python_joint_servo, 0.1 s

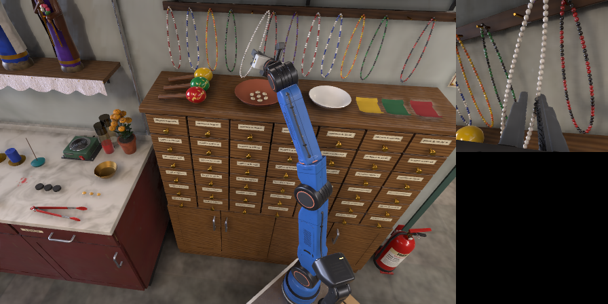R joints -7 7 26 -33 68 39, 865 -139 1562, 91 -40 -11, -41 -84 -36, 15. Camera 54 654 2055, 57 -45 -69, -62 -79 0
arm.servo_j([-0.119, 0.123, 0.462, -0.576, 1.179, 0.683])
arm.gripper.move(0.015)

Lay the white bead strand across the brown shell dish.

arm.servo_j([-0.115, 0.134, 0.397, -0.503, 1.291, 0.782])
arm.gripper.move(0.000)
